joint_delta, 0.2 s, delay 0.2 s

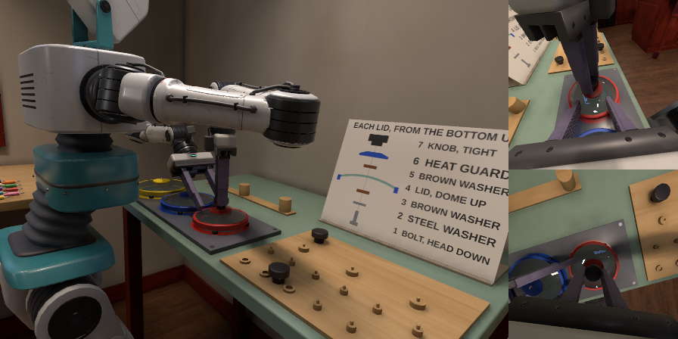R joints 79 61 -75 140 91 -98 106, 294 -217 74, 0 0 -100, -47 -88 0, 38. L joints 66 20 -89 117 65 -43 3, 299 -169 46, -5 -77 -63, -100 6 0, 60. Torso joints 362. Base. Camera -190 -850 308, 67 71 -19, 73 -68 4

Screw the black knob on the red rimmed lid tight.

R494500505499496499732490 L499497496498492494503501 B500500500
